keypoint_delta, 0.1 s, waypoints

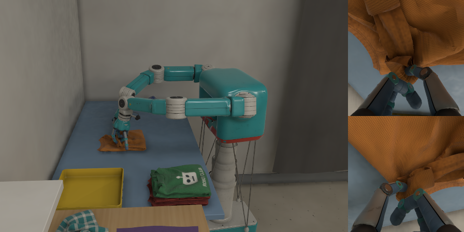R -274 736 1545, -22 97 -3, -83 -20 -52, 3, tips 0 -6 121, -17 0 79, 0 11 123, -98 0 106. L -254 735 1409, -22 97 -3, 83 20 52, 4, tips 0 6 122, -17 0 79, 0 -11 124, -98 0 106. Base. Camera 786, 2 38 92, 100 -4 0

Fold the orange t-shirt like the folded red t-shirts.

R496504496495499497502500502t500506496i500500501m500491496r500500500 L492504495496498498503500503t500494497i500500500m500510495r500500500 B500500500
